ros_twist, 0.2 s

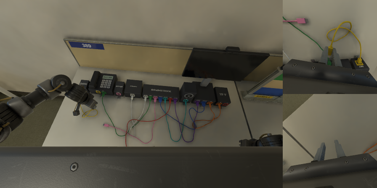R 196 -530 76, 0 1 -100, 42 91 0, 30. L 460 303 84, 12 -7 -99, 48 88 0, 13. Base. Head 0 60. Camera 117 0 829, 50 0 -87, 0 -100 0

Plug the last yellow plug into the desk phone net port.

right_twist: {linear: {x: 0.000, y: 0.000, z: 0.000}, angular: {x: 0.00, y: 0.00, z: 0.00}}
right_gripper: {position: 0.030}
left_twist: {linear: {x: 0.210, y: 0.015, z: -0.037}, angular: {x: -0.01, y: -0.04, z: 1.27}}
left_gripper: {position: 0.000}
cmd_vel: {linear: {x: 0.000, y: 0.000}, angular: {z: 0.00}}
head: {pan: 0.00, tilt: 0.00}
